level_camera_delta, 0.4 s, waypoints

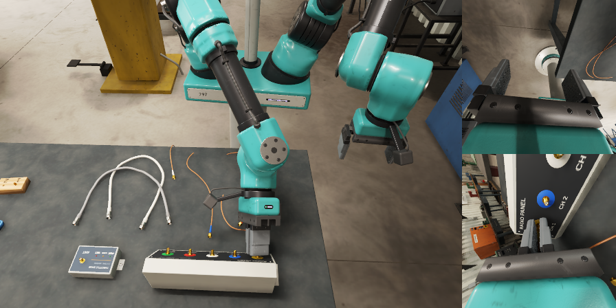R 48 567 256, -3 58 -81, -35 76 55, 7. L 299 484 444, 0 100 0, -99 0 14, 94. Camera 633, -1 74 67, 100 1 0

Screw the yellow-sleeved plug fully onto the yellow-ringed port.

R500498500501476535511 L500500500
